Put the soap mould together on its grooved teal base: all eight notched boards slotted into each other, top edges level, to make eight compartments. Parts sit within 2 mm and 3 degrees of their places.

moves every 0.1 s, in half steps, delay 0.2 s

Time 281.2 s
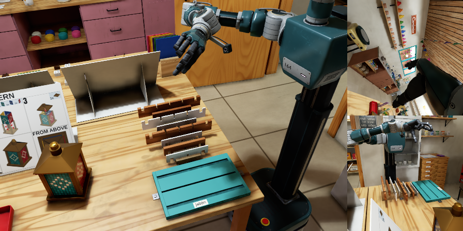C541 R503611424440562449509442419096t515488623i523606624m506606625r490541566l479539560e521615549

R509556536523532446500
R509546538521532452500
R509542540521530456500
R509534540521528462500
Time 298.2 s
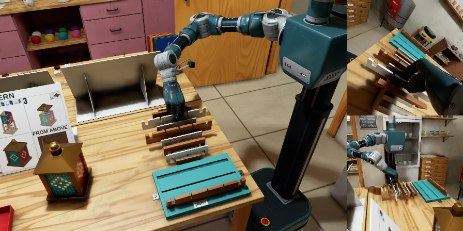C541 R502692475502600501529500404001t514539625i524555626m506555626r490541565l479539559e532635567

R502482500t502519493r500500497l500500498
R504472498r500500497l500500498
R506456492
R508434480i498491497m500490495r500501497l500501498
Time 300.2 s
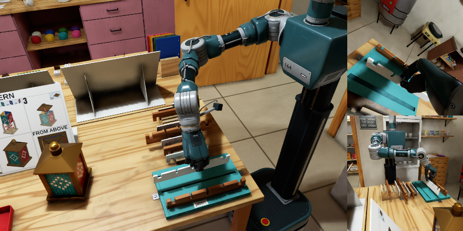C541 R518691405495599512529513405000t514539625i524554625m506554626r490542556l478542551e521637503

R504508496500500502500
R502506500
R502504500
R502502500
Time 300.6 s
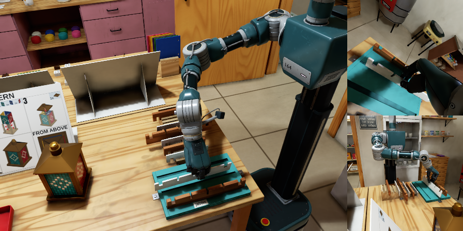C541 R519695402494599514529515405000t514539625i524554625m506554626r490542556l478542551e522638499

hold
hold
R504506500500500504500
R506514500502502508500e500496496
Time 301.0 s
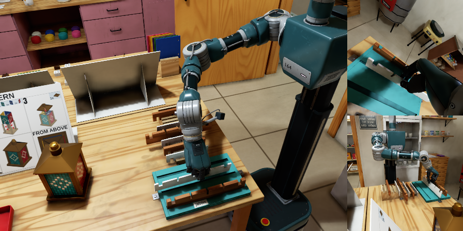C541 R519696402494599513529515405000t514539625i524554625m506554626r490542556l478542551e522639499

R508516500
R512510500
R518506500
R520502498
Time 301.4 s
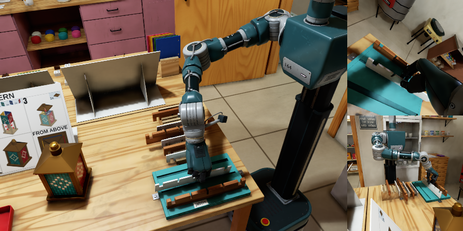C541 R519699402491599514527516405000t514539625i524554625m506554626r490542556l478542551e522638499

R524502498498500500500
R524502500496500500500
R516502506490500498500
R510502512484500494500
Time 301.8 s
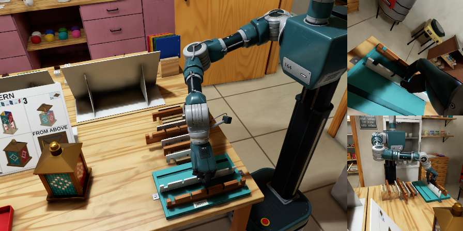C541 R524700402491599513527515405000t514539625i524554625m506554626r490542556l478542551e522639499

R504502516480500492500
R500504514482500494500
R500504508488500494500
R500504504492500494500
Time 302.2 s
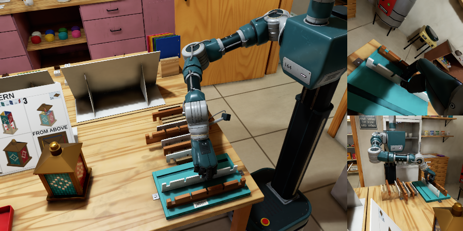C541 R525700404495600501528503404000t514539625i524554625m506554626r490542556l478542551e522643507

R500506500
R500504500500500498500
R500502498
hold
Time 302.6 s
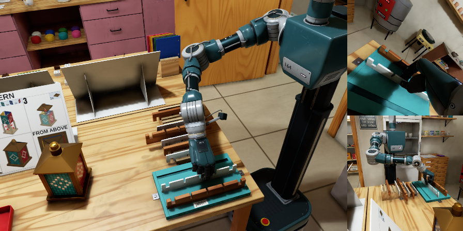C541 R524701405499600496528497404000t514539625i524554625m506554626r490542556l478542551e522646511

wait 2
R502500500t501510497i499496499m500495498
Rt499500500i500499500m500499500
R502498500t500499500i500501500m500501500
Rt500499500i500502500m500502500
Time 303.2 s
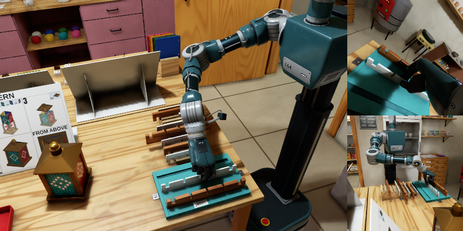C541 R524701405499600497528497404000t514539625i524554625m506554626r490542556l478542551e522646510

Rt500499499i500502499m500502499
R504494500t500498500i500503500m500503500
R504482500t500494500i500506500m500506500r500500503l500498503
R502466502t501495500m500505500r500499503
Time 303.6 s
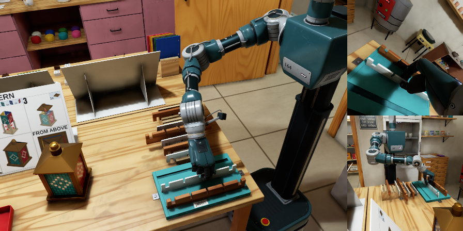C541 R524701405499600497528497404004t514537625i524556625m506557626r490542556l478542551e522646511

R496452520i500503500r500498507l501498506e488470518
R485446544r500499505l501500504
R473460571r500500504l500500502
R464482591502498498500t500499500i500501500m500501500r500500502l500500502
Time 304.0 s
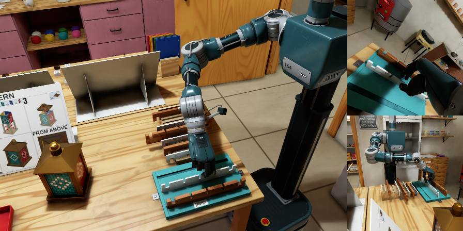C541 R523695407499600497528497404015t515532625i524562625m506562626r490541560l478540554e521642513

R460494601r500500502
R460496601504500498500r500500502
R462494601l501500501e508486580
R462494599504498500500
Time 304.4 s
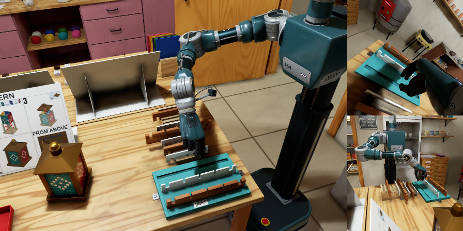C541 R516689425499600497528497404017t515531625i524563625m506563626r490540564l478540558e520640530

R462494593
R466498583504498498500l500499501
R475502562
R485506540
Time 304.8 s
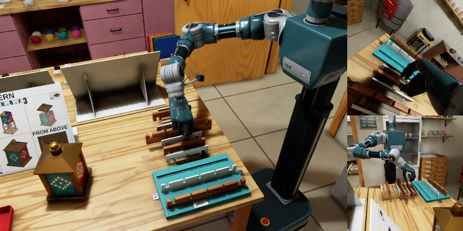C541 R507688447500600499529499404017t515531625i524563625m506563626r490541566l479540559e523637548

R494506522502500498500
R498506510
hold
hold
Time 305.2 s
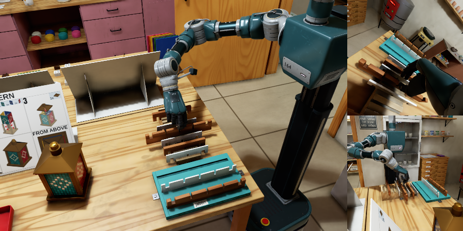C541 R503689457501600500529500404017t515531625i524563625m506563626r490540566l479539560e525637554

hold
R502512502502500500500
R502524504
R502528504
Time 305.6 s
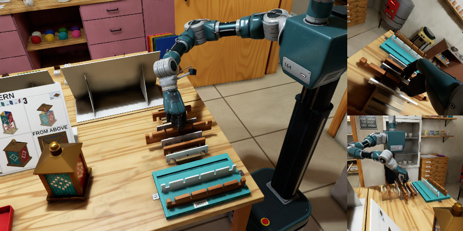C541 R503690458502600501529500404017t515531625i524563625m506563626r490540566l479539560e525638554

R502526500t500503500i500498500m500496500e500504498
R502516498t500506500i500495500m500494500
R502506498m500494500
Rt500505500i500495500m500499499
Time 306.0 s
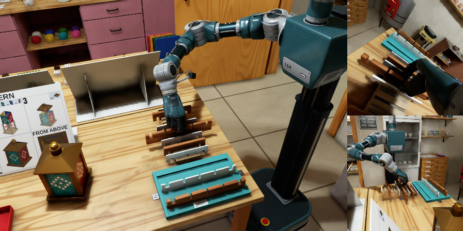C541 R503696459502600502529501404016t515531625i524562625m506562626r490540566l479539560e526639554

Rt500504499i500499500m500497499
Rt501511496i499496498m499494497r500500499l500501498
Rt502517494i498492497m499490496r500500497l501500497
R504496500t502519492i498491496m499489495l501501497
R504490500t502518493i498491497r500500497l501501497
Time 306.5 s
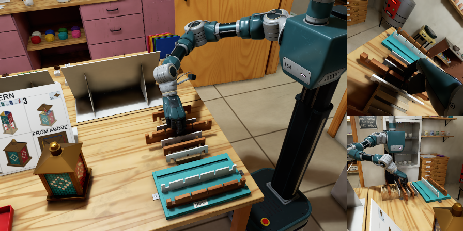C541 R503696459502600501529501404008t515536625i524559626m506559626r490540566l478539559e525639554

R504476500r500500497
R504462496502500502500l500500498
R508446478r500500497l500500498
R513442454504500504500
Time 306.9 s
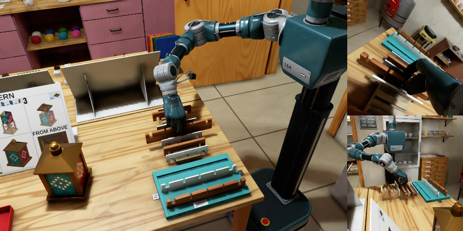C541 R503694459502600501529501404007t515537624i523558625m506558626r490541562l479540555e525638554

R519466422506500504500r500501497l500501498
R526498398508500504500
R526516388508500504500e478500398
R526518390506500506500t501518494r500501498l500501499
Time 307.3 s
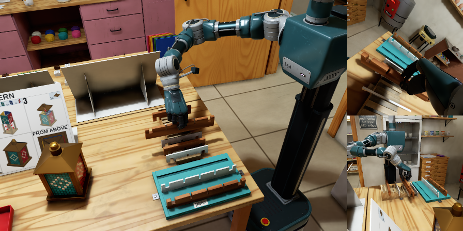C541 R505685450499600504529504404006t515537624i523558625m506558625r490541558l479540553e522635547

R526518398506500506500
R526520408506500506500
R519524434504500506500
R511526460504500506500
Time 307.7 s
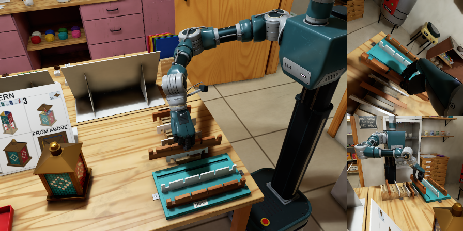C541 R509689426496599510529511405006t515537624i523558625m506558625r490542556l478542551e518636524

R504520484
R504512494
R504508498500500502500
R504506498
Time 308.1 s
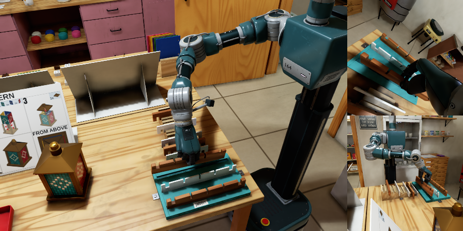C541 R511694416493599514529515405006t515537624i523558625m506558626r490542556l478542551e519637513

hold
R502500500
hold
hold
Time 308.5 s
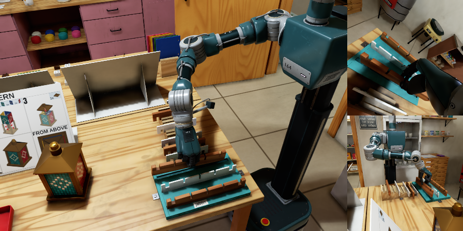C541 R511695416492599514529515405006t515537624i523558625m506558626r490542556l478542551e519638512

hold
R504508498508500500500
R504516498514500500500
R506516498
R510510500504500502500
R514506502e500496500
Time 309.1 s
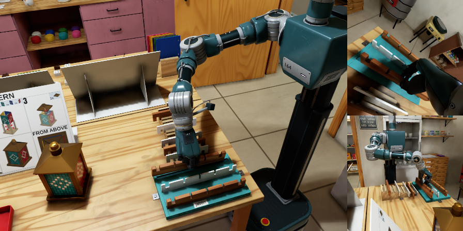C541 R512697417492598519529520406006t515537624i523558625m506558626r490542556l478542551e520638510

R518502500
R518500498498502500500t500518493m500490496r500501500
R516502500496500498500
R512502506490500496500
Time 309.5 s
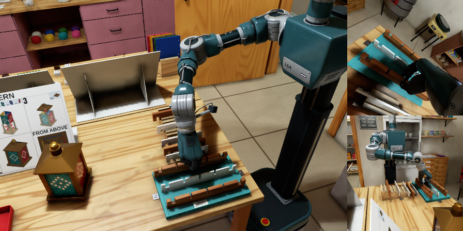C541 R514699417491598520529522407006t515537624i523558625m506558626r490542556l478542551e520637509

R506504510484500494500
R502504512484500494500
R500506510486500492500
R500510506490500492500
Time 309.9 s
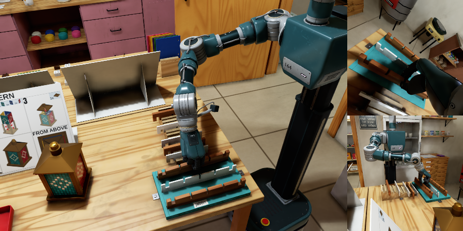C541 R516700417494599513529514405006t514537624i523558625m507559626r490543556l478542551e520640514

R498512504494500494500
R498514502498500496500
R498514500
R498514500
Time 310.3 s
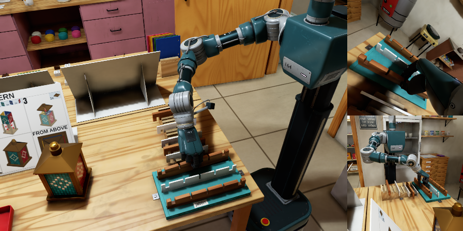C541 R515700419500600505529504404006t514537624i523558625m507558626r490543556l478542551e520643519

hold
hold
hold
R502502502
